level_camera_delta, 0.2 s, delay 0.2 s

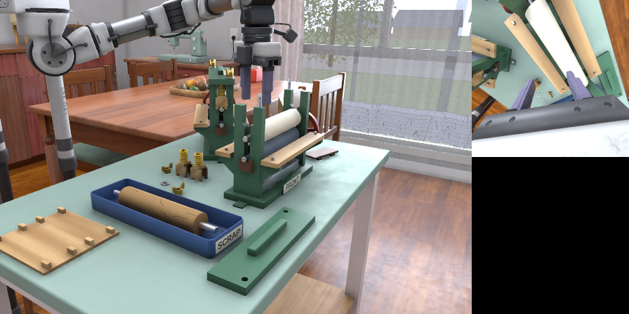R 48 167 900, 1 100 0, 60 -1 -80, 63. Base. Camera 1229, 0 33 94, 100 -1 0

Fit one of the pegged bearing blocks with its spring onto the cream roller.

R420536517501555501500
